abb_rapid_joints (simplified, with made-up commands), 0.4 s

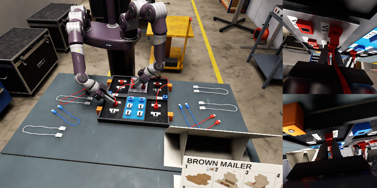R joints -32 84 -7 63 -113 -48 56, 467 239 70, -17 69 -70, -97 -25 -1, 17. L joints 53 48 19 107 -133 -44 5, 297 318 87, 16 -63 -76, 97 25 1, 17. Torso joints 768. Base. Camera 1111 658 837, -68 -25 -69, -34 94 0
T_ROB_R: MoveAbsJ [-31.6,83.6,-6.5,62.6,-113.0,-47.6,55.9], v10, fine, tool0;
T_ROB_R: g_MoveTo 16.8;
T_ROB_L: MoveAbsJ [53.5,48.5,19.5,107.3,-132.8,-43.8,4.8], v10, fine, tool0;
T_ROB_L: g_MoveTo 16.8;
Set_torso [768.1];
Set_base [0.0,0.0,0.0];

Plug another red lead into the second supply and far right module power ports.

T_ROB_R: MoveAbsJ [-31.6,82.8,-6.2,63.6,-112.5,-47.4,55.2], v10, fine, tool0;
T_ROB_R: g_MoveTo 29.8;
T_ROB_L: MoveAbsJ [53.4,48.0,19.6,107.8,-132.7,-43.7,4.6], v10, fine, tool0;
T_ROB_L: g_MoveTo 29.8;
Set_torso [767.2];
Set_base [-0.1,0.0,0.0];
